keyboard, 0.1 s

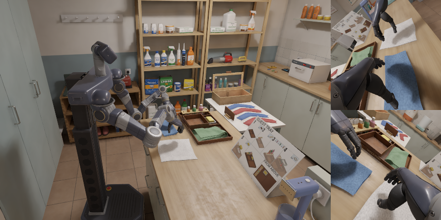R 70 839 1342, -12 99 11, 91 7 40, 59, tips 15 10 124, 21 84 125, 4 84 125, -13 84 121, -28 86 109. L 24 849 1552, -6 100 -2, -62 -2 79, 96, tips 15 17 120, 21 -109 122, 3 -111 123, -12 -111 119, -28 -107 100. Base. Camera 927, 0 45 90, 100 -1 0

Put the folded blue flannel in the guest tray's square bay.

R> a4 r1 s9 l1 z6 thumb -1 -2 0 index 0 1 0 middle 0 1 0 ring 0 1 0 little 0 1 0 L> a2 f4 s5 e4 l1
